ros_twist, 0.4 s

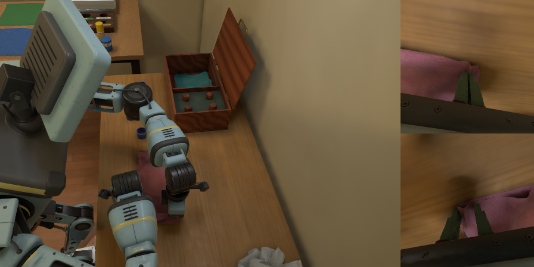R 374 -105 14, 9 5 -100, 10 99 6, 26. L 482 -114 23, -10 0 -100, -12 -99 1, 2. Base. Camera 413 -596 959, 18 64 -74, 98 -19 7

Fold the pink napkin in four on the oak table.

right_twist: {linear: {x: -0.001, y: 0.001, z: 0.000}, angular: {x: 0.00, y: 0.00, z: 0.00}}
right_gripper: {position: 0.018}
left_twist: {linear: {x: 0.000, y: 0.000, z: 0.000}, angular: {x: 0.00, y: 0.00, z: 0.00}}
left_gripper: {position: 0.003}
cmd_vel: {linear: {x: 0.000, y: 0.000}, angular: {z: 0.000}}
